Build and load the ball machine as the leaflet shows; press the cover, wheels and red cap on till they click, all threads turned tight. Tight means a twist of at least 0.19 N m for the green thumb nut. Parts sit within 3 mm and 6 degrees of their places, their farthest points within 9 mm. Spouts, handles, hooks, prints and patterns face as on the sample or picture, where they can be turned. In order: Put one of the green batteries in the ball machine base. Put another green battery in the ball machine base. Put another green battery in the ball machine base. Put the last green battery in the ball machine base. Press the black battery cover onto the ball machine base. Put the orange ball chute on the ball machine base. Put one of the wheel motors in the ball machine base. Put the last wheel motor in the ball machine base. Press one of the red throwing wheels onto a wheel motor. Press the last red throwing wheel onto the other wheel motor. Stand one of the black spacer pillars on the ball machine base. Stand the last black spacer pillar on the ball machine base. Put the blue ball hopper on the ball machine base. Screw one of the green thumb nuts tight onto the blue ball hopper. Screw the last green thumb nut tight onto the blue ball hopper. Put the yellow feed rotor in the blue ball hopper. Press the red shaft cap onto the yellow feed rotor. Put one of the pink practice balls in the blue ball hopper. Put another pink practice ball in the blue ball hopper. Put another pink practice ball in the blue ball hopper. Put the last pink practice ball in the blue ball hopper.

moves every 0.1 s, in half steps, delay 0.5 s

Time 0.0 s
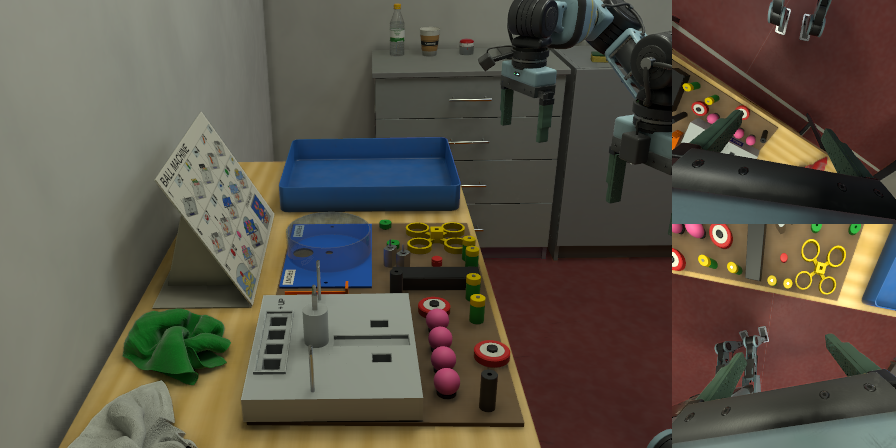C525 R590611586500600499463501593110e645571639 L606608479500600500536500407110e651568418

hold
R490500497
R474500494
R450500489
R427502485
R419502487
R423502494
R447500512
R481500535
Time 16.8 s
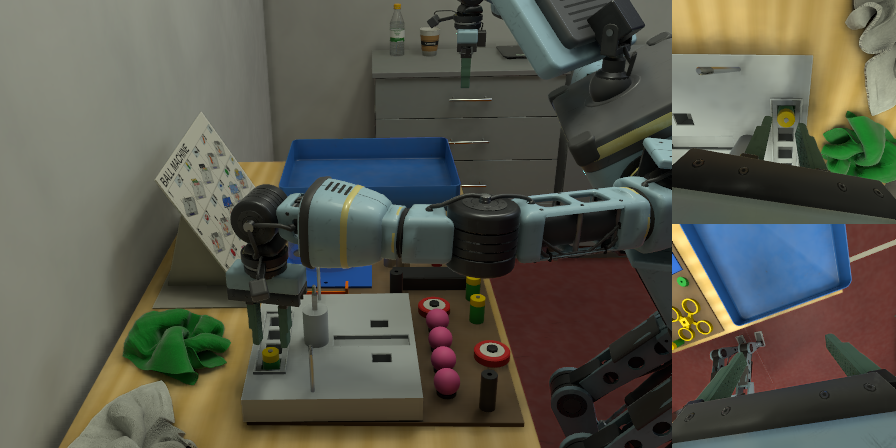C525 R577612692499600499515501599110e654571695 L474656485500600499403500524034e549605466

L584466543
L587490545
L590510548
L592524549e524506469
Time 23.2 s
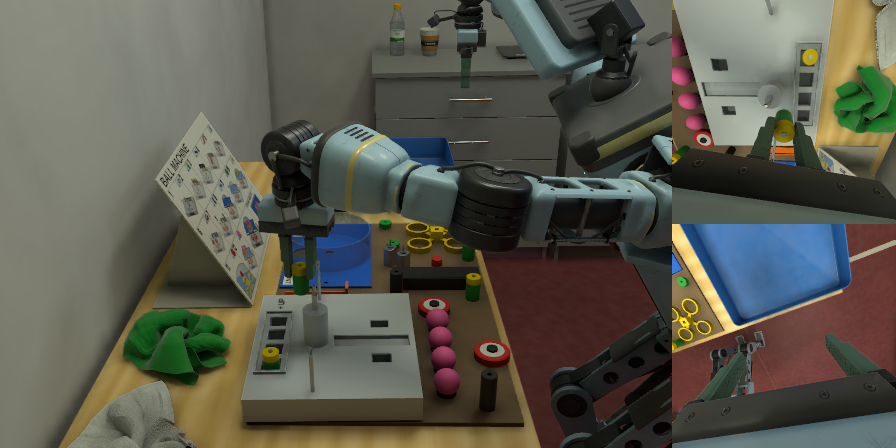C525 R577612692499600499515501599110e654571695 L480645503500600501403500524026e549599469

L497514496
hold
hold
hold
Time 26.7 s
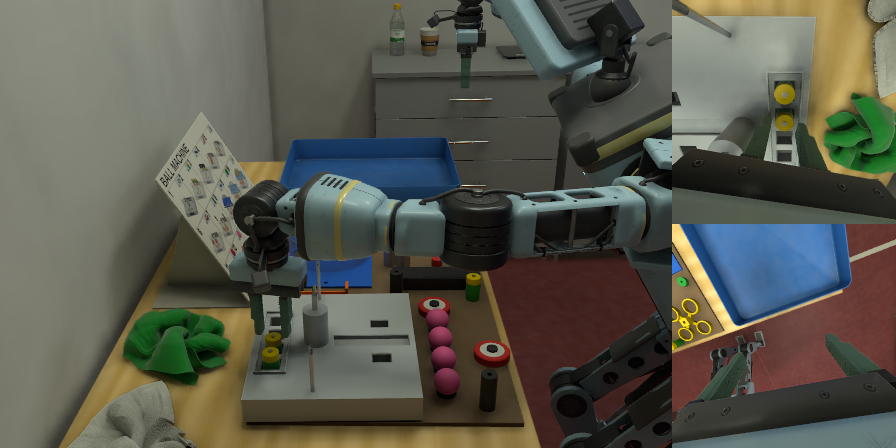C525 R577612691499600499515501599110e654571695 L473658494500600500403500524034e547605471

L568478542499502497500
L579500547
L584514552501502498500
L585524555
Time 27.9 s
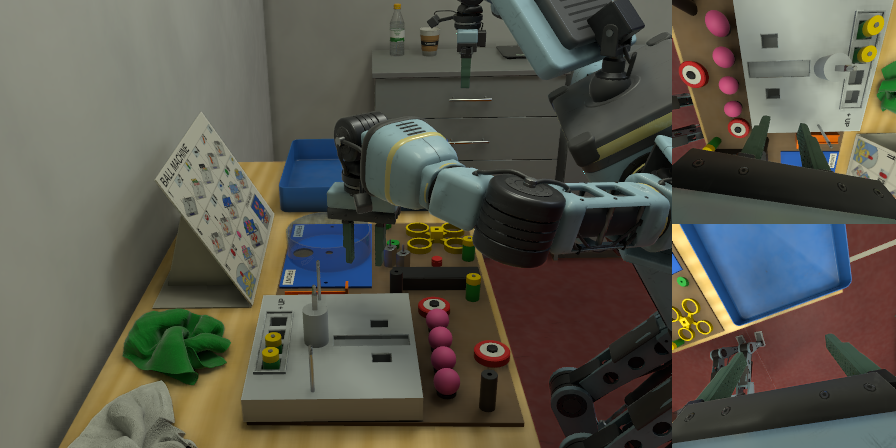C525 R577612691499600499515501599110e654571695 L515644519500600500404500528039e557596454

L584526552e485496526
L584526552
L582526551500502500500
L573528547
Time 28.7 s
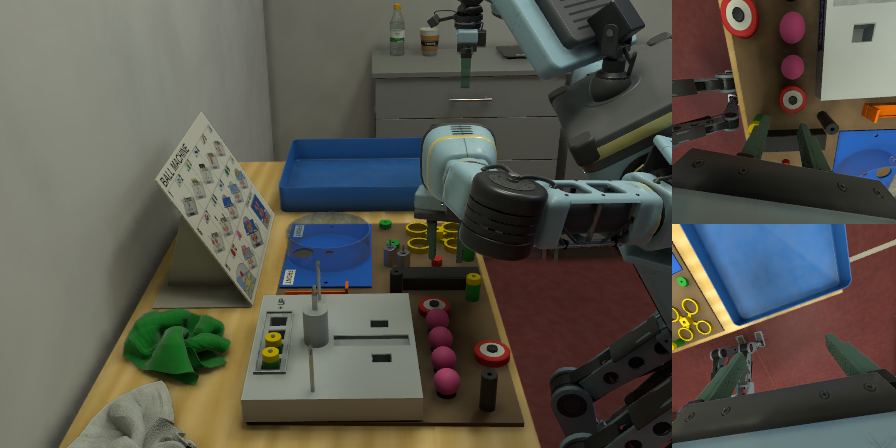C525 R577612691499600499515501599110e654571695 L553656540500600500405500531039e552597463

L504510502
L500504500e501494498
hold
hold
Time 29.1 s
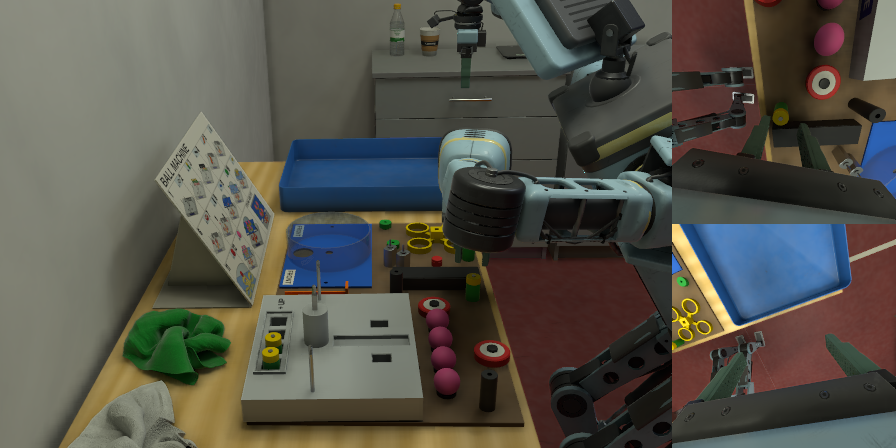C525 R577612692499600499515501599110e654571695 L562662547500600500405500532039e548599470

hold
hold
L500514500
L500528500499502502500
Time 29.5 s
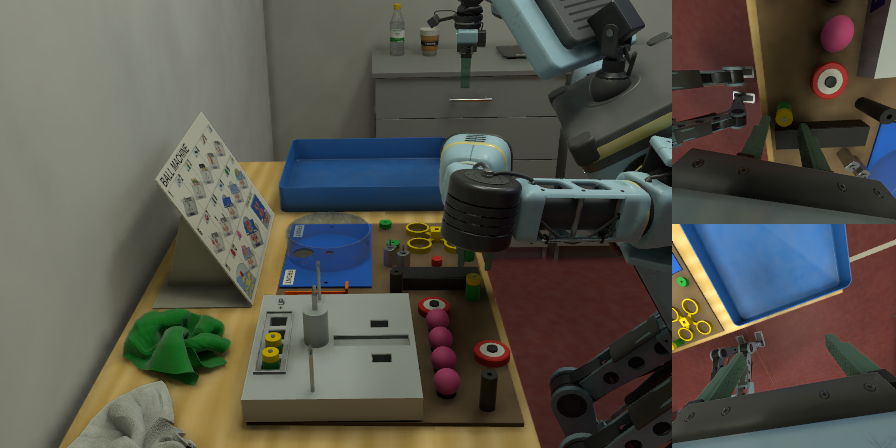C525 R577612691499600499515501599110e654571695 L563663547501600500405500532039e548599471

L500538500
L500540500
L500532500
L500518500
hold
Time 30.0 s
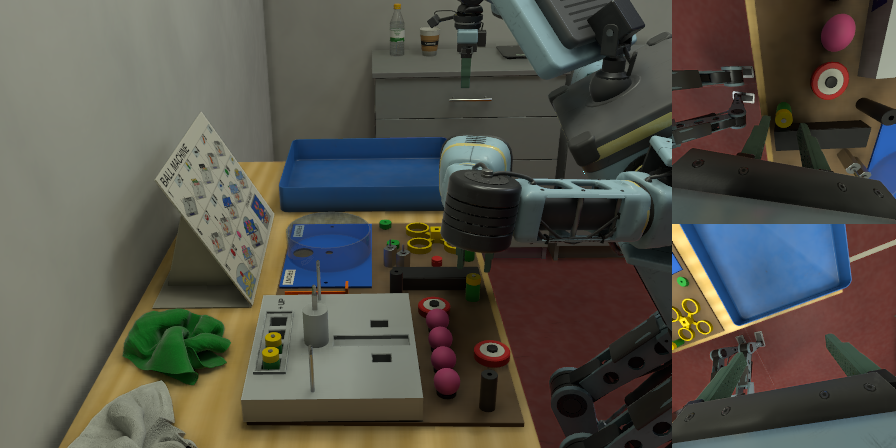C525 R577612691499600499515501599110e654571695 L563666547500600500405500533039e548601471

hold
L500500500500500500482
hold
hold
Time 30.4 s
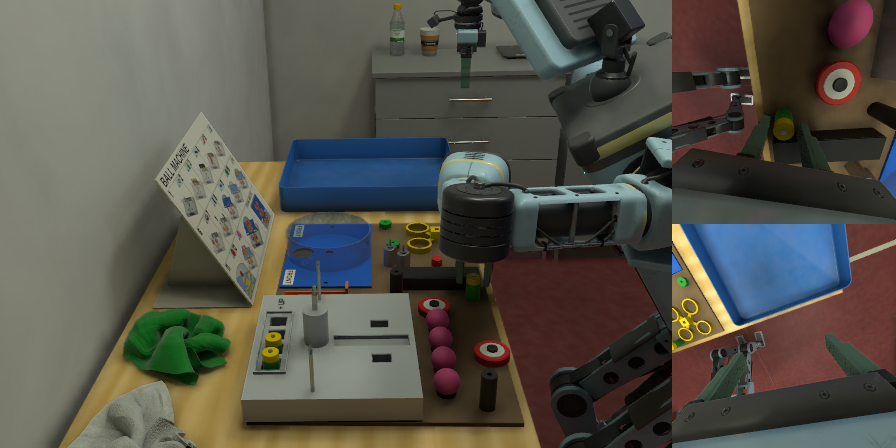C525 R577612691499600499515501599110e654571695 L563673547500600500406500533039e547605472

hold
hold
L500500500500500500494
L498498499
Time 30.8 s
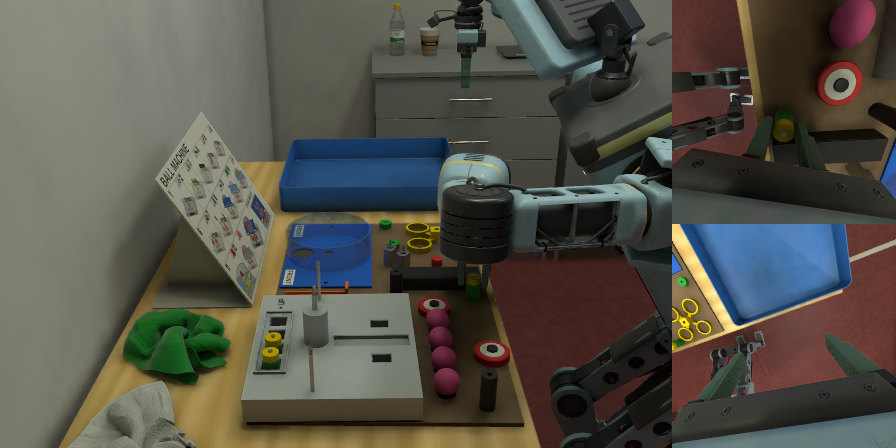C525 R577612691499600499515501599110e654571695 L563673547500600500406500533026e547605472

L496488498
L488476497
L471466490
L452460484
L433462474500502500500
L417468469e517486470
L408472464500502500500e516486472
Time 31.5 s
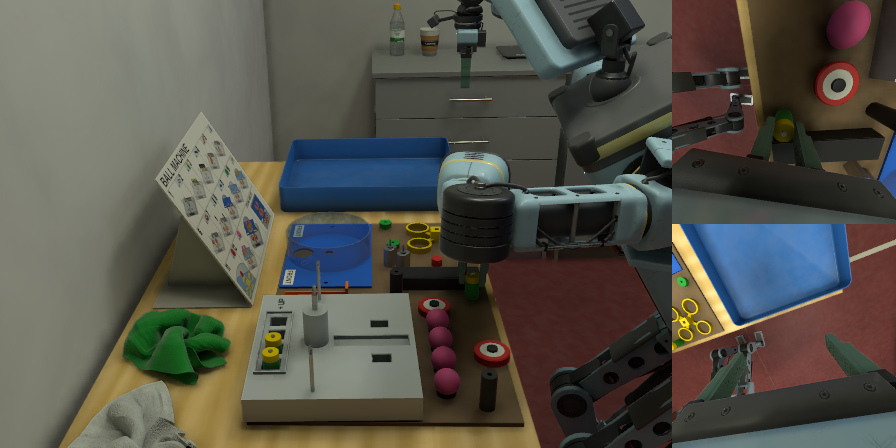C525 R577612691499600499515501599110e654571695 L562670546500600500406500533026e548604471

L405476463500502500500
L405482463500502500500
L404490460
L404496460499502502500
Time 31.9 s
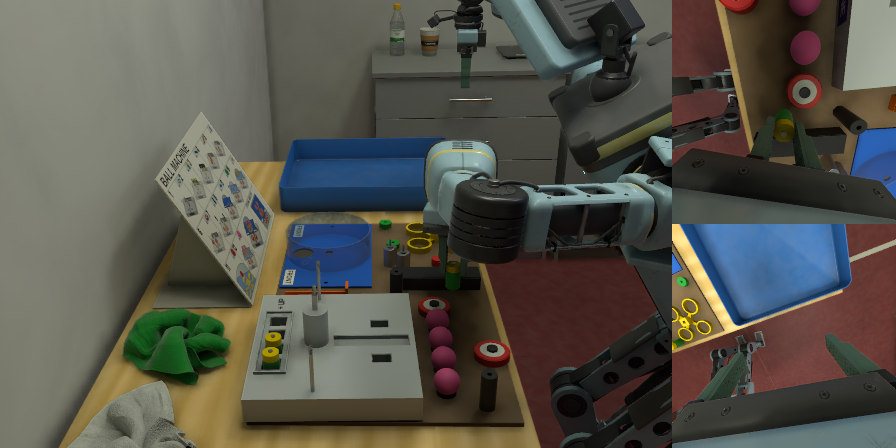C525 R577612691499600499515501599110e654571695 L548662542500600500406500534026e551600464

L406498456499504502500e498500504
L406498454
L405498454499502502500
L408500451
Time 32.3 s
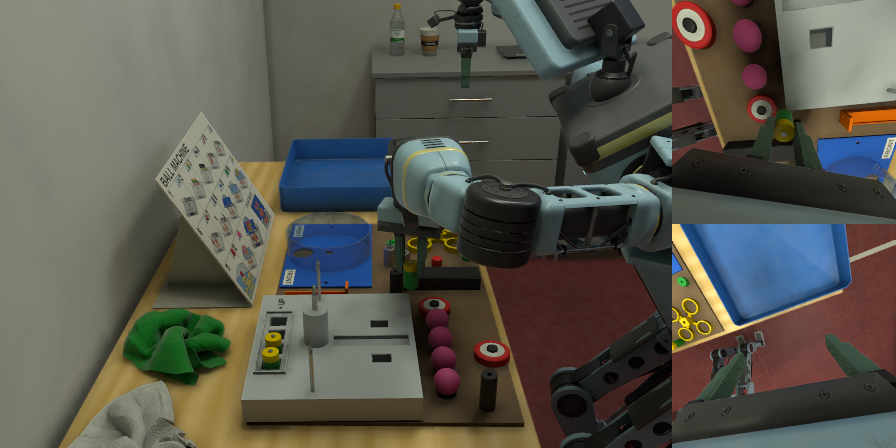C525 R577612691499600499515501599110e654571695 L527659534501600500406501535026e552601461

L409498449500504500500
L411498445
L414500445499502502500e487504531
L418502445499502502500e485500540
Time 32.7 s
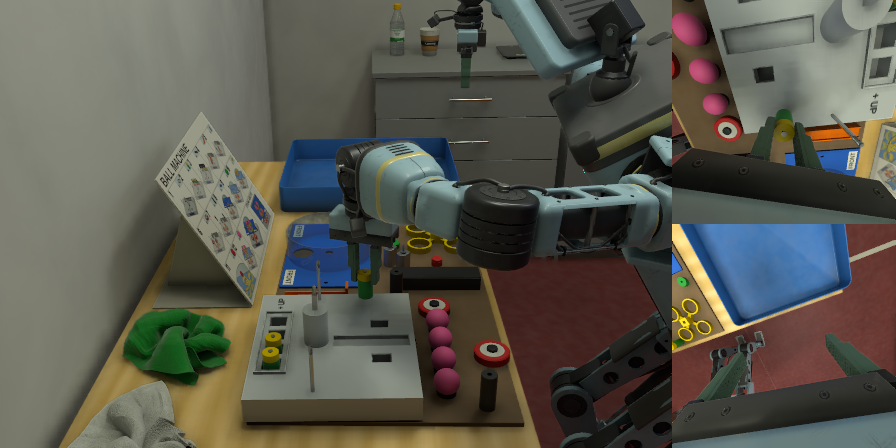C525 R577612691499600499515501599110e654571695 L506658525500600500407500537026e551602462

L427504449499504502500
L445508462
L463512475
L481510489
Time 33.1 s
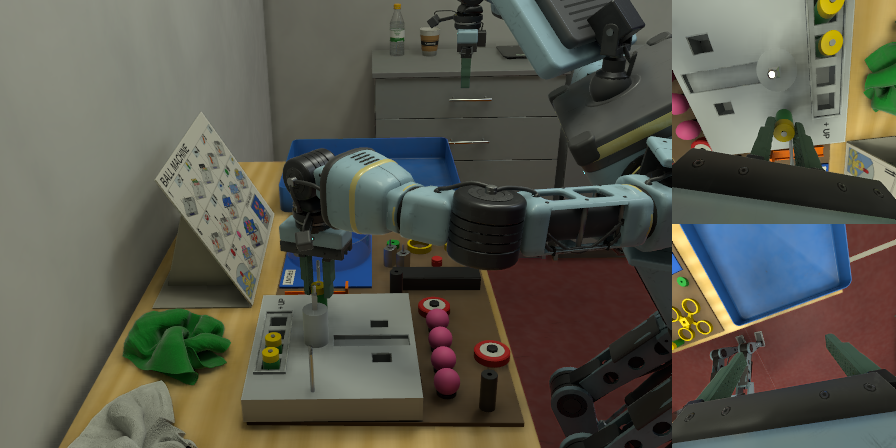C525 R577612691499600499515501599110e654571695 L486658513501600500408501539026e549604468

L493508496
hold
hold
hold
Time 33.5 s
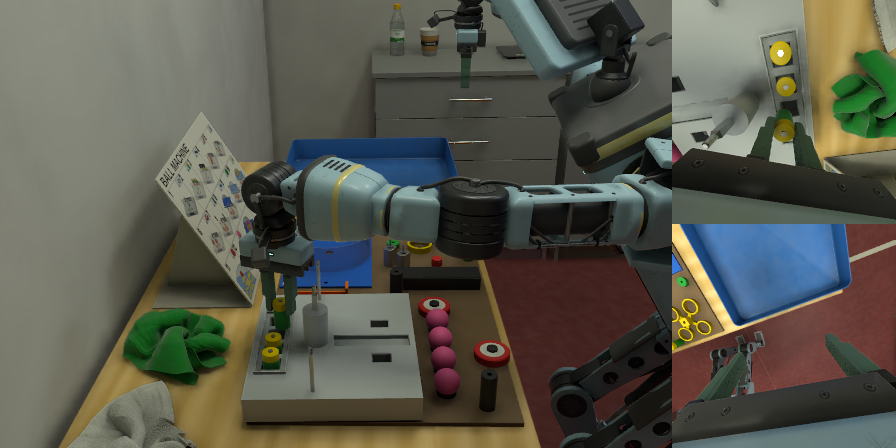C525 R577612691499600499515501599110e654571695 L473660504500600500409500540026e545605477

hold
hold
L500500500
L499502502
L499506502
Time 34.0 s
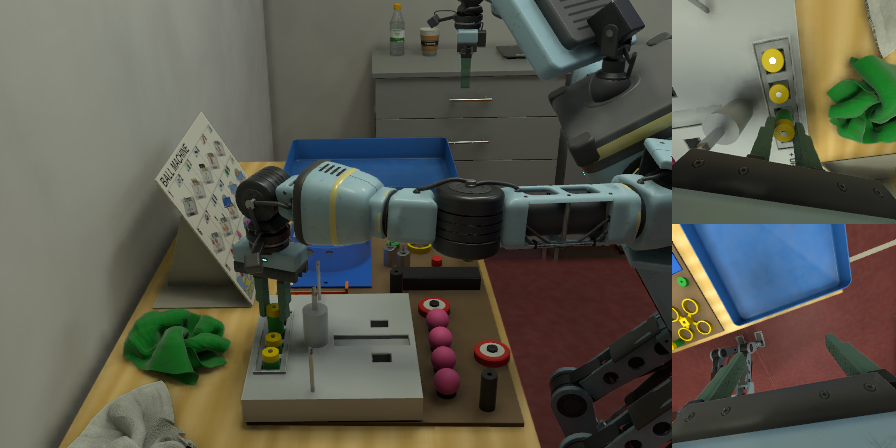C525 R577612691499600499515501599110e654571695 L472661504500600500409500541026e545606478

L499510502
L500510500
L500510500
L500512500
L500512500
L500512500
L500510500
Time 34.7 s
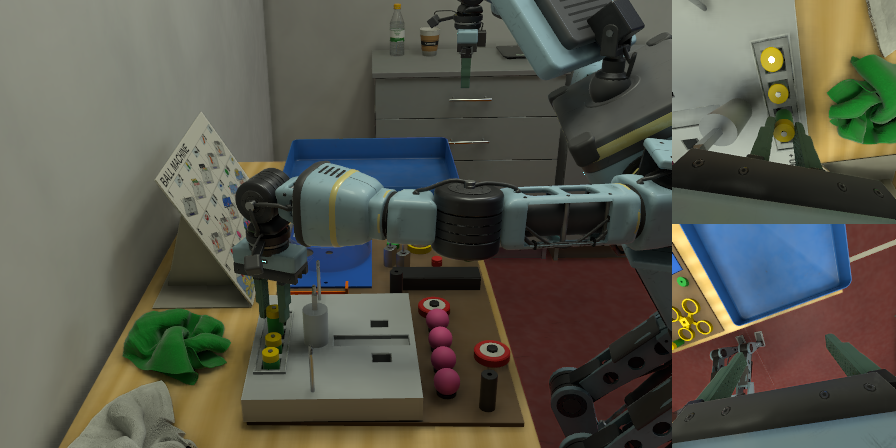C525 R577612691499600499515501599110e654571695 L472662504500600500409500540026e545607478

L500510500
L500510500
L500512500
L500512500
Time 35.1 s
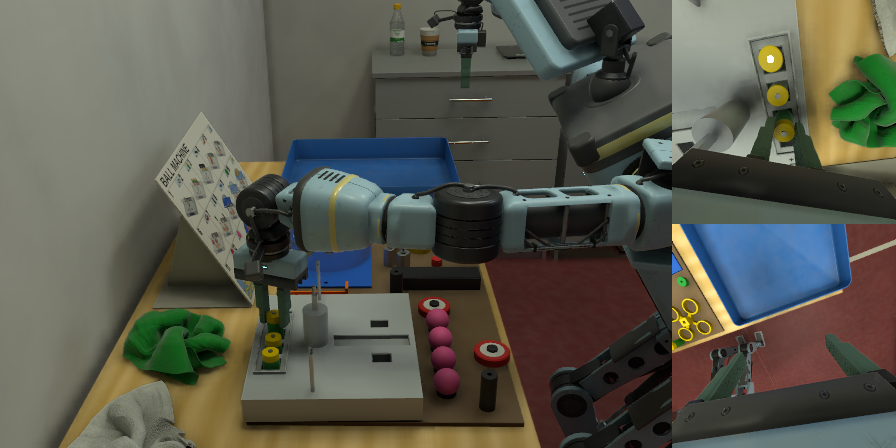C525 R577612691499600499515501599110e654571695 L472665504500600500409500541026e545608478

L500508500
hold
hold
L500500500500500500510
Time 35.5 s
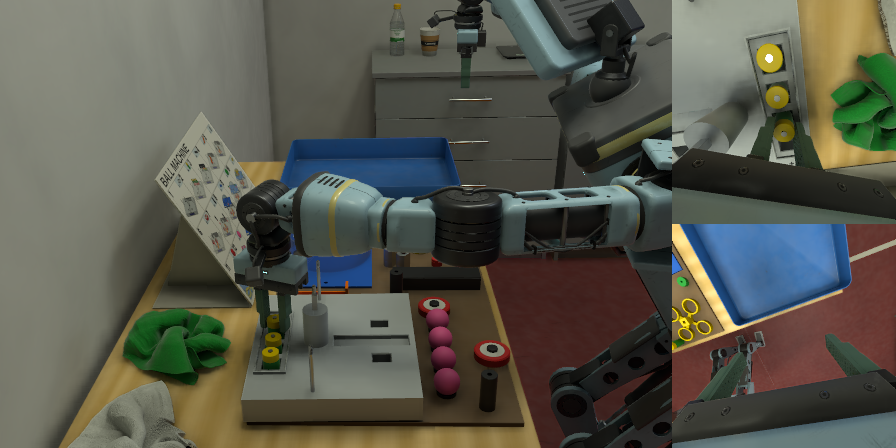C525 R577612691499600499515501599110e654571695 L472667504500600500409500541026e545610478

L500500500500500500508
hold
hold
L500498500
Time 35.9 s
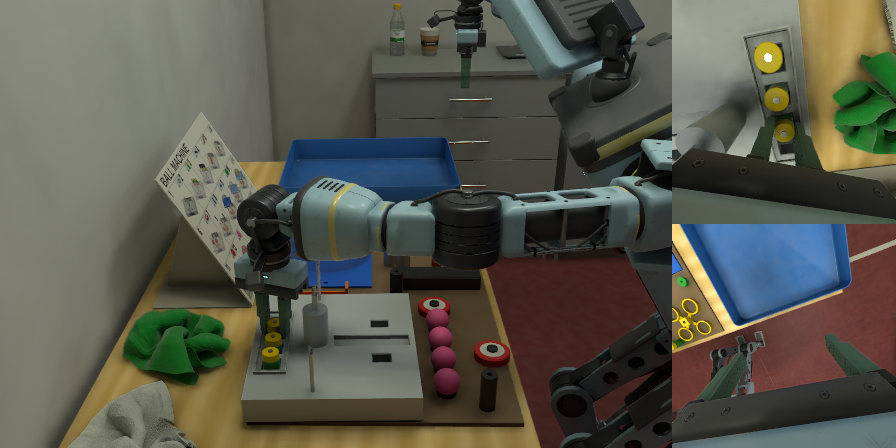C525 R577612691499600499515501599110e654571695 L472668504500600500409500541026e545610478

L500486500
L502470501
L502452501
L504440506500500500505
L512440521500502500500e505466498
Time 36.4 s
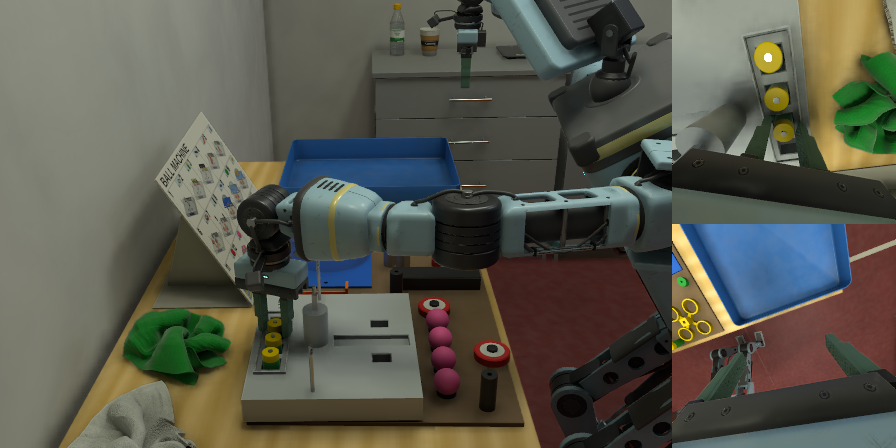C525 R577612691499600499515501599110e654571695 L472668504500600500409500541034e545610478

L522452537500504500500e504466495
L535470557500504500500
L545488573500506500500
L551498583500506500500
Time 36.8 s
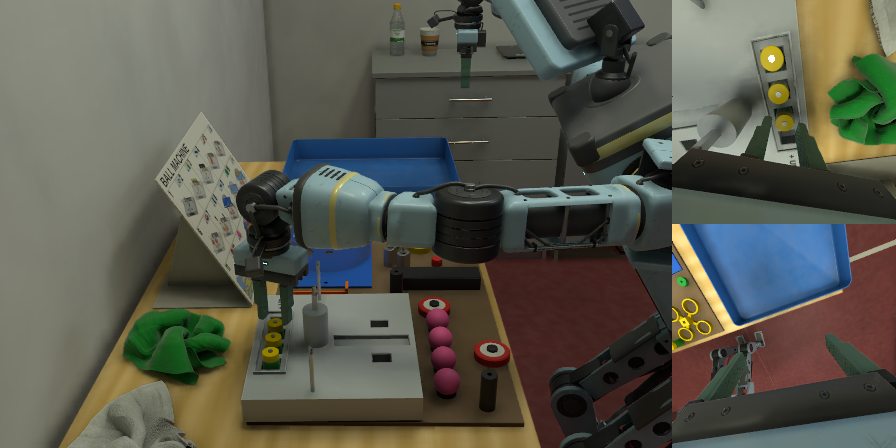C525 R577612691499600499515501599110e654571695 L473659505500600500409500540039e545606478

L554500586501506498500
Re500502500 L558500586501508498500e497492510
L562502583500508500500e498488513
L563502580500506500500e498494513
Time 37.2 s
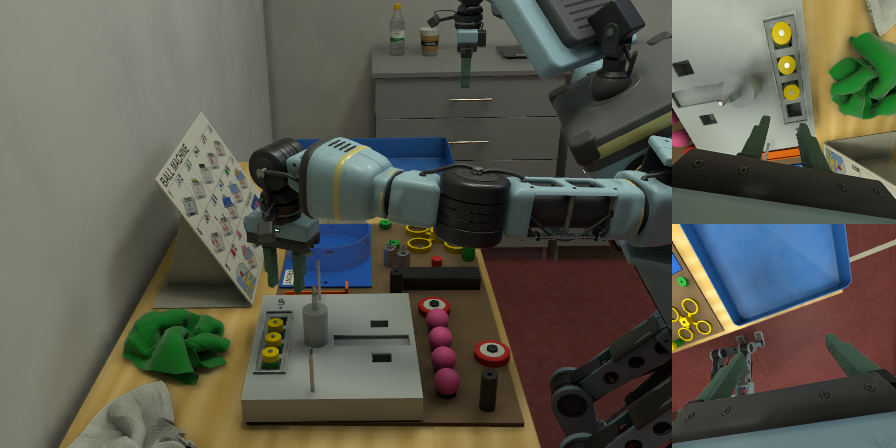C525 R577612691499600499515501599110e654571695 L480652516499600500410500544039e546601476

L567502577501506498500e497498516
L571502574501506498500e498490519
L574502572501506498500
L575500570500506500500
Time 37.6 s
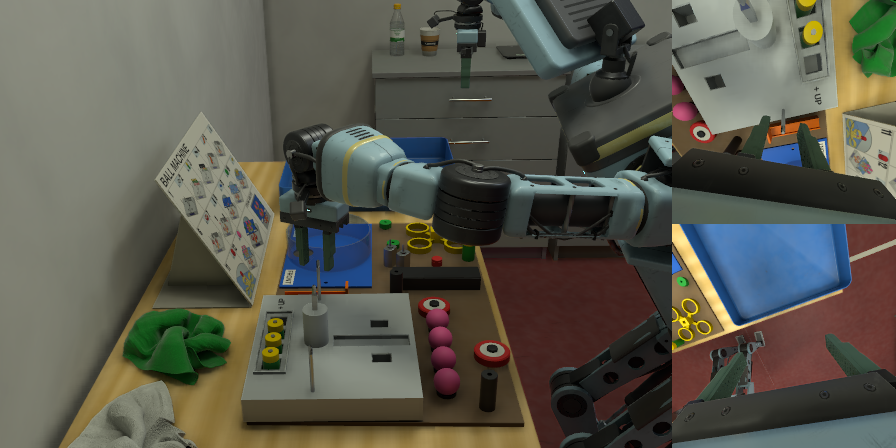C525 R577612692499600499515501599110e654572695 L493652534499600499412500548039e546599478

L579500567500506500500
L580502564501506498500
L581502562501506498500
L585502559500506500500e498488537
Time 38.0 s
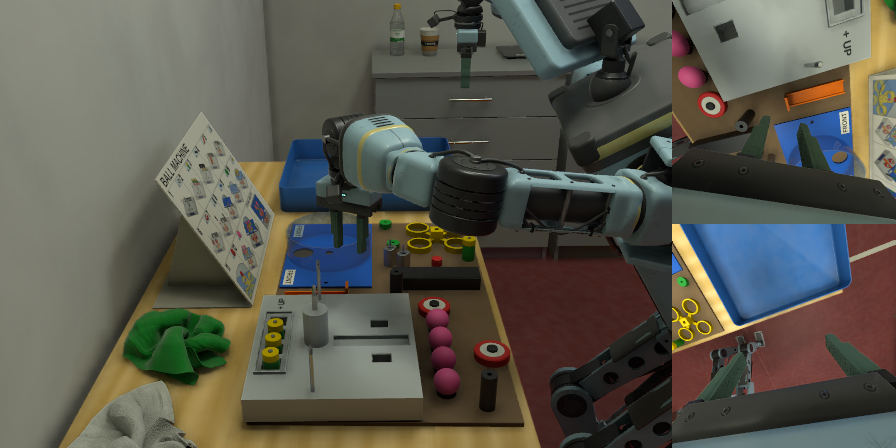C525 R577612691499600499515501599110e654572695 L509652550500600500415500552039e545598482

L586502555500506500500e499486539
L587502554501506498500e499490544
L587502554501506498500e500492547
L588502552500506500500
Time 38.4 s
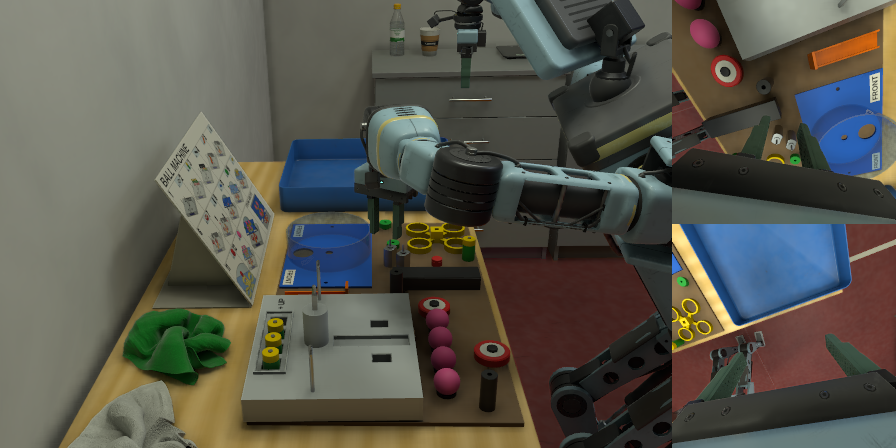C525 R577612691499600499515501599110e654572695 L527653564500600500417500556039e544597489

L588502552500506500500
L580506546
L568514538501504498500
L546526525
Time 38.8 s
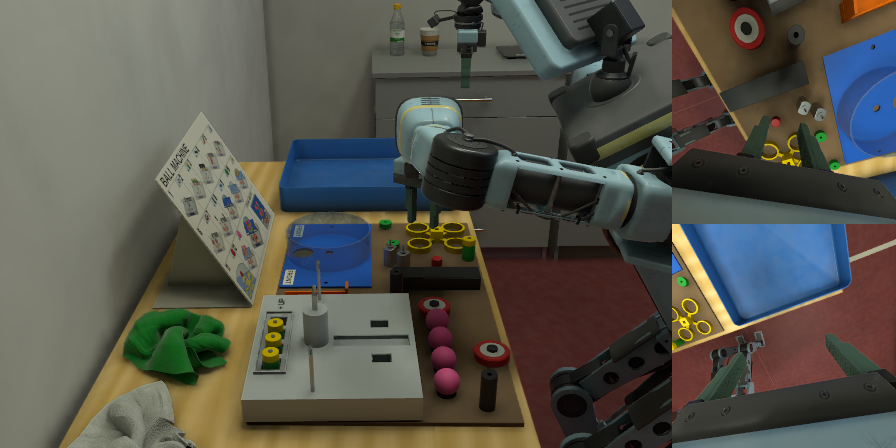C525 R577612691499600499515501599110e654572695 L546653575500600500420500559039e544594498

L526534515e500512522
L510536507e499510511
L504532502500502500500
L500522500
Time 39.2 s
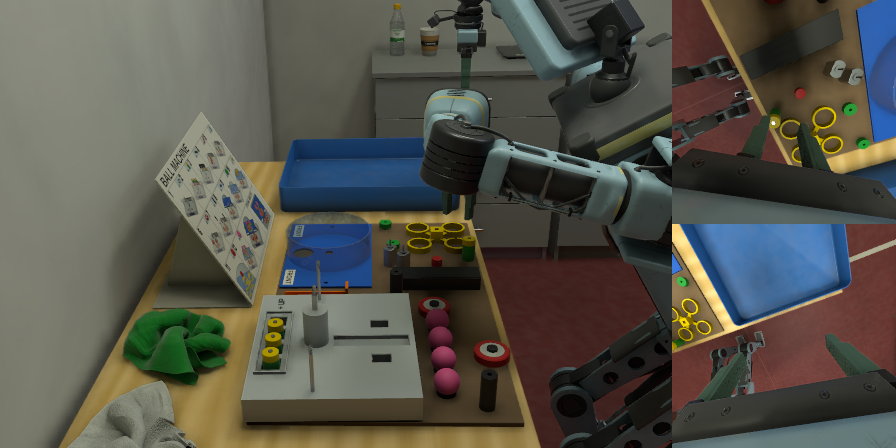C525 R577612692499600499515501599110e654572695 L564655585500600500422500562039e545594510

L500510500
L500504500
hold
hold
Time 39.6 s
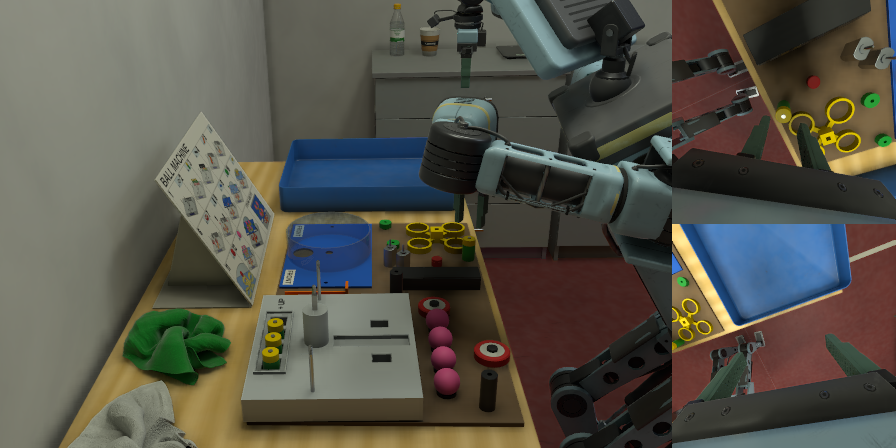C525 R577612691499600499515501599110e654572695 L567662587501600500422501563039e545597513

hold
hold
L498514499
L498528499
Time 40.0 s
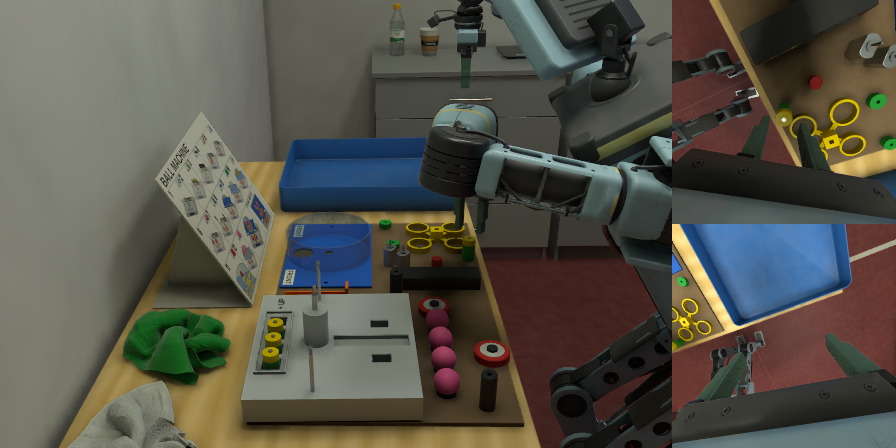C525 R577612691499600499515501599110e654572695 L567663587500600500423500563039e545598513

L500538500
L502542501
L500532500
L500518500
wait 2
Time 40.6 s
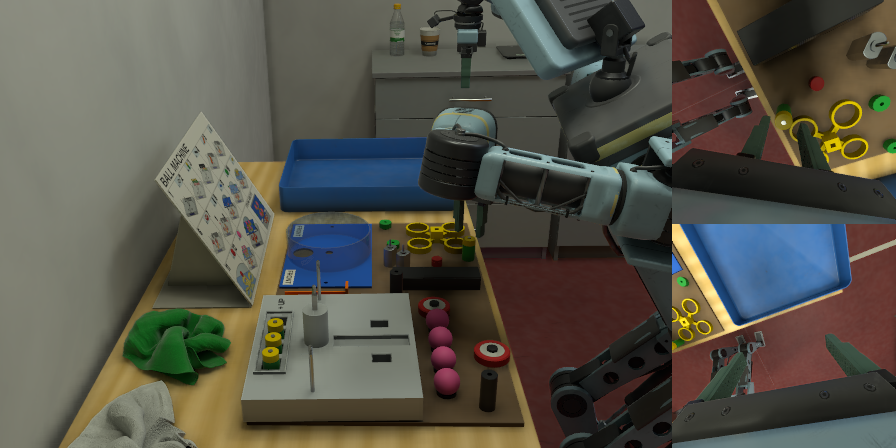C525 R577612691499600499515501599110e654572695 L567667587500600500423500563039e545601514

L500500500502498501482
hold
L500500500500500500500
hold
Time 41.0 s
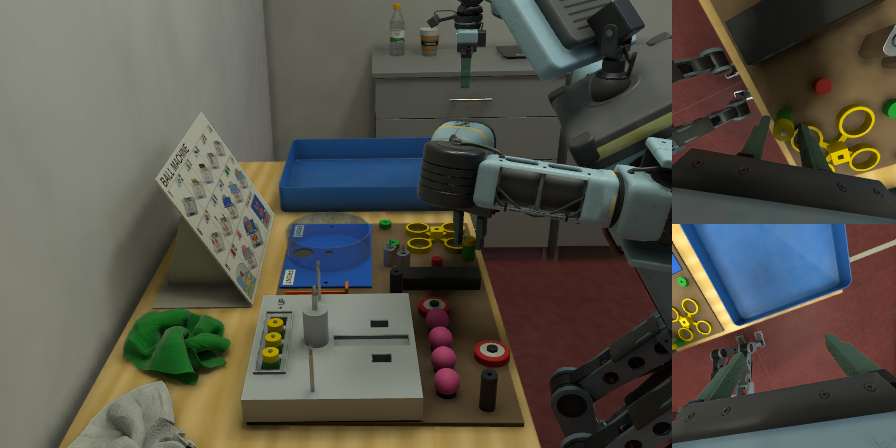C525 R577612691499600499515501599110e654572695 L567673587501600500423501563039e544604514

hold
L500500500500500500494
L501498498
L497488496
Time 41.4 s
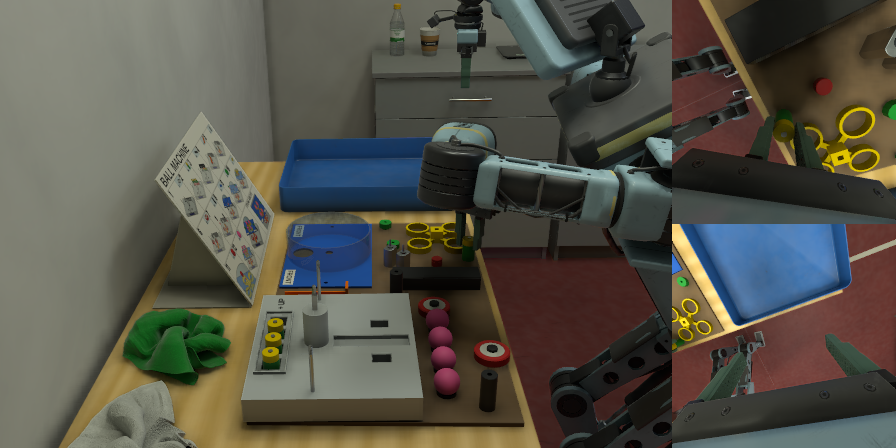C525 R577612691499600499515501599110e654572695 L567673587500600501422500563026e544604514

L495474493
L485464477
Re500500500 L474458458e498472450
L461462439e498474426
L450468424e501482411
L443474417e505488407
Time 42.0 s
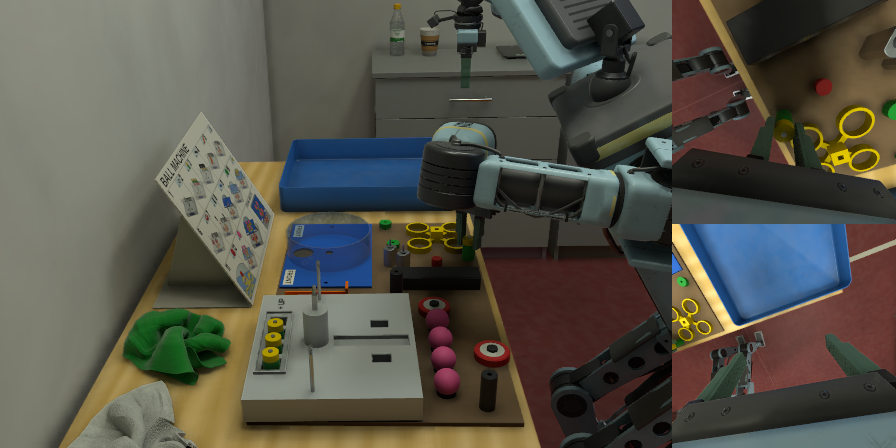C525 R577612692499600499515501599110e654572695 L567671586500600500422500563026e544602513

L438476417
L433476418
L432478420
L429476423
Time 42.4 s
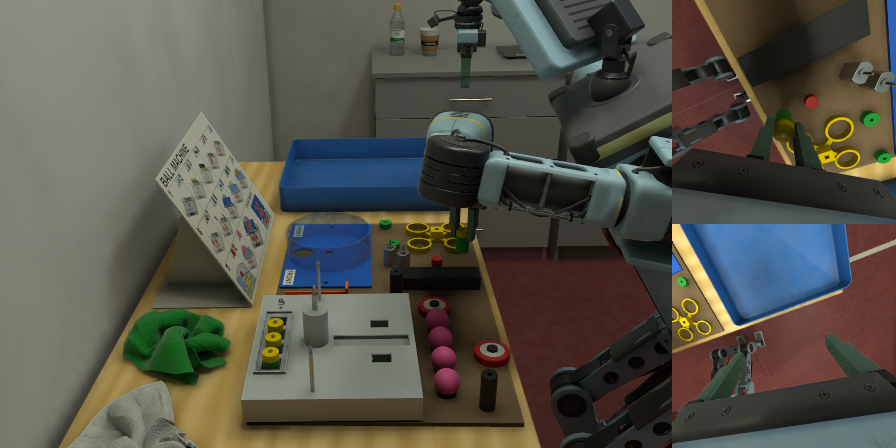C525 R577612692499600499515501599110e654572695 L560663576500600501422500563026e544597498

L424476427e520496441
L420478432e518494453
L416480435e515496465
L414480438
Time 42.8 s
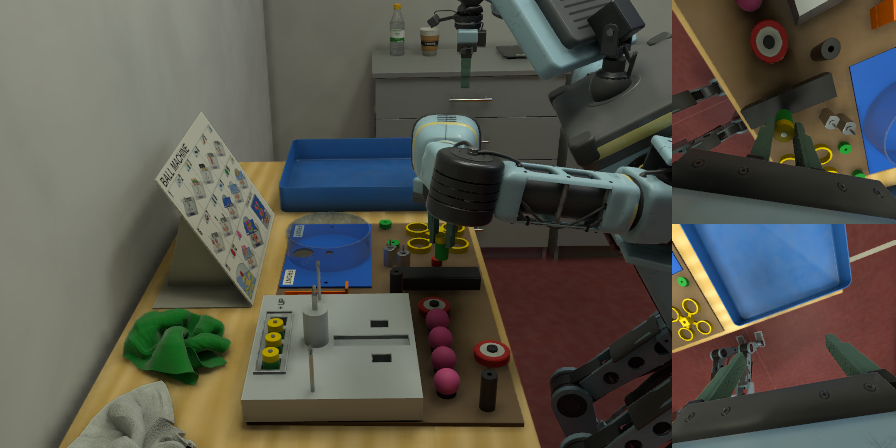C525 R577612691499600499515501599110e654571695 L546658558500600501422500563026e546597479

L413480440
L412480444
L410482447
L408488451e491498518
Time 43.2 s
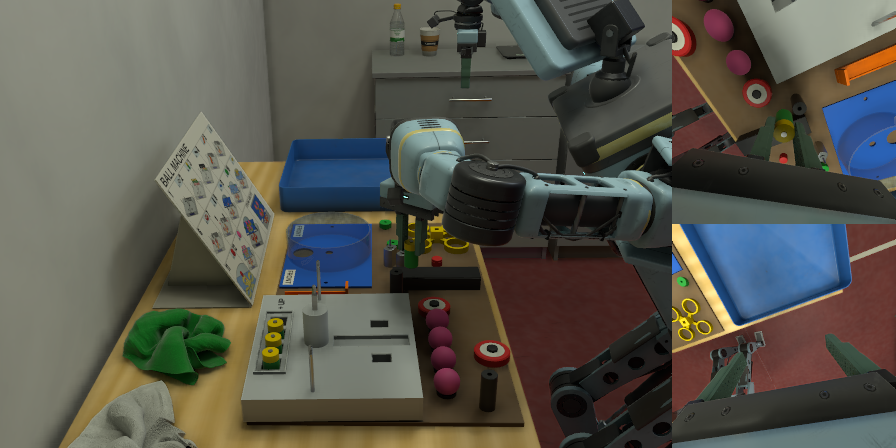C525 R577612691499600499515501599110e654572695 L528653543500600501422500563026e550596468

L407494453e490498524
L408510455e483510534
L412526457e481520540
L416538462e477522547
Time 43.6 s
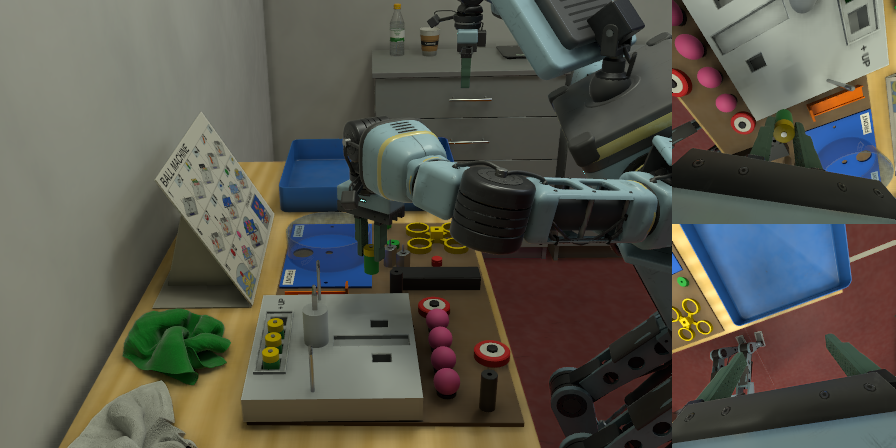C525 R577612691499600499515501599110e654572695 L509649531500600500422500563026e550597466

L425548468
L444546477
L462536486
L479522492
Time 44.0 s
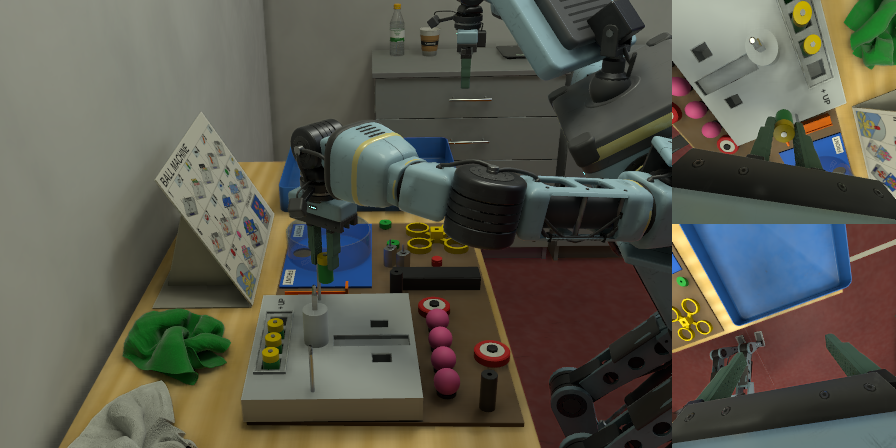C525 R577612692499600499515501599110e654572695 L489649521501600500422500563026e548599473

L492512498
hold
hold
hold
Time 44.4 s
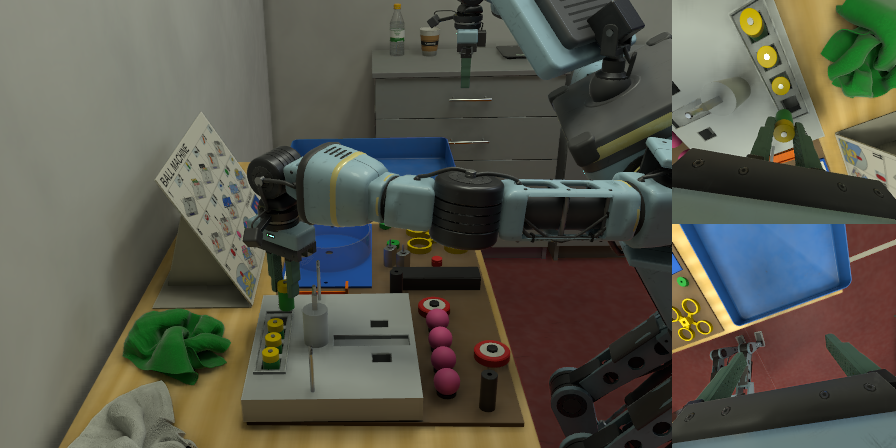C525 R577612692499600499515501599110e654572695 L474658515500600500422500563026e544605483

hold
hold
L499502502
L499504502
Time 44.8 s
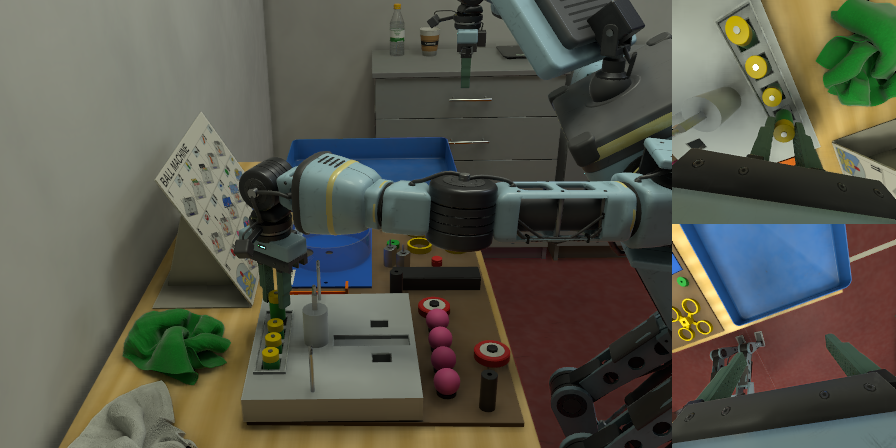C525 R577612691499600499515501599110e654572695 L472660514500600500422500563026e544606484

L501508503
L502510501
L500510500
L500510500
L500512500
L500512500
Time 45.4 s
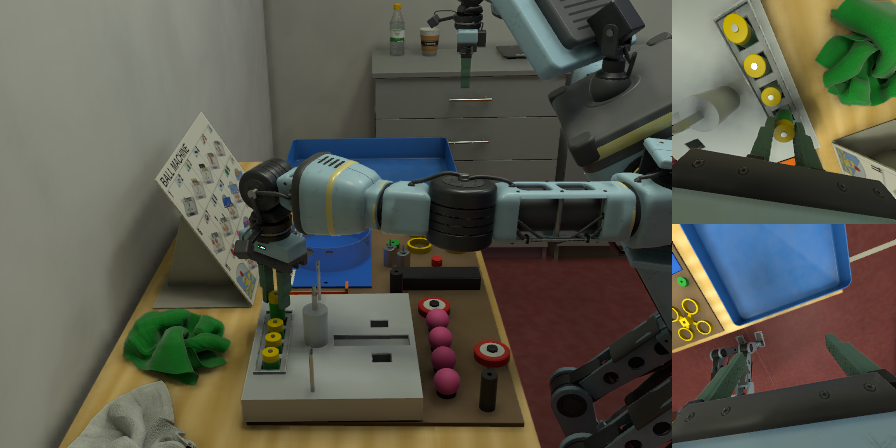C525 R577612692499600499515501599110e654572695 L472661514500600500422500563026e544606484

L500510500
L500510500
L500512500
L500512500
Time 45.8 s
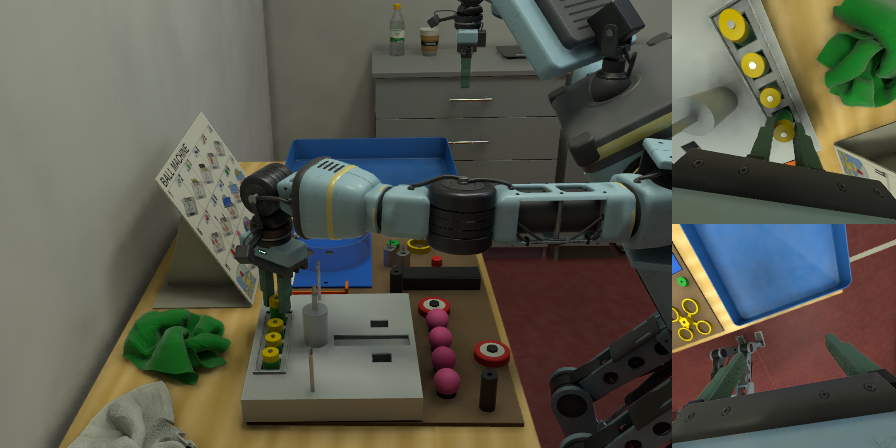C525 R577612691499600499515501599110e654572695 L472664514500600500422500563026e544608484

L500510500
L500510500
L500508500
L500504500
